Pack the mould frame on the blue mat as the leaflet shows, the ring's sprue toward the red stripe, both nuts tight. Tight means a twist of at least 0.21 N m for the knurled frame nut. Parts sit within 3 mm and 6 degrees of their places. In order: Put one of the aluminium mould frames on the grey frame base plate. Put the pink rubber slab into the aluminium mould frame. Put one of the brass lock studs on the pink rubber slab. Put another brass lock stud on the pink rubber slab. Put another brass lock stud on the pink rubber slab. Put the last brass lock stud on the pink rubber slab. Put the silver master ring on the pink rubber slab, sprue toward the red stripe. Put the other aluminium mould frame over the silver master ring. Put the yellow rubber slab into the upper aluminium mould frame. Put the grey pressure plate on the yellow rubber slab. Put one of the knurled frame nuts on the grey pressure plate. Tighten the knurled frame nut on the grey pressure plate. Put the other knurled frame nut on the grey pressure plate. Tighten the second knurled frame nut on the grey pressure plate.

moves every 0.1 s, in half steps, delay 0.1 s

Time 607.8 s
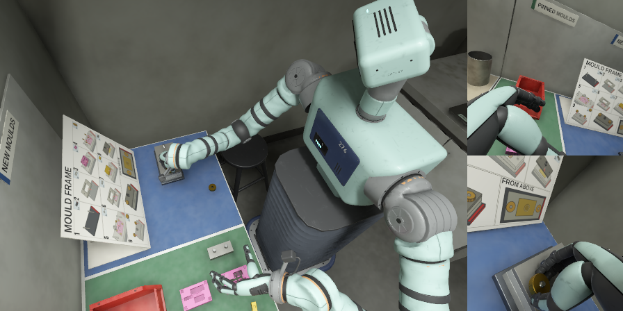C554 R451706382500600500440500580019t507523604i520554605m506555605e519685410 L507664289451544575579485560080t513510603i518411604m503411605e610670244

R500498500502520500500t511522492
R502496500
Rt513522492
hold
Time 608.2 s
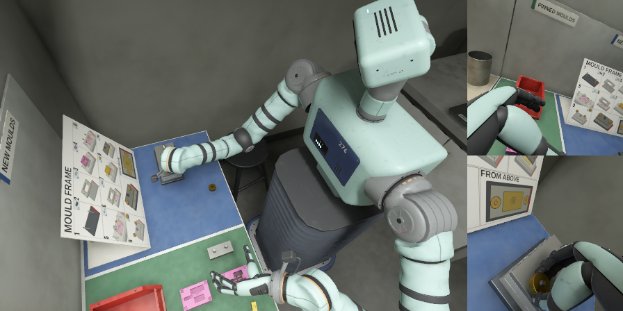C554 R451706382500600501453500588018t506524603i521554605m505556605e520685403 L507664289451544575579485560080t513510603i518411604m503411605e610670244

hold
R500496500500496500500t511517495i498492497m500491496
R500496500500488500500t503506499i499497499m500497499
R500496502498478500500t499500500i500501500m500501500
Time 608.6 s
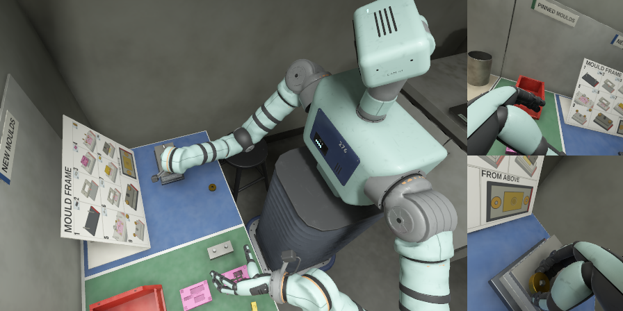C554 R451706382500600501451499587018t507524603i521555605m505556605e520685403 L507664289451544575579485560080t513510603i518411604m503411605e610670244

R500496502498468500500t499499500i500501500m500501500
R502498500500456500500t500499500i500502500m500502500
R502498500500450500500t500498500i500502500m500502500
R502498502498454500500t501494500i500505500m500505500
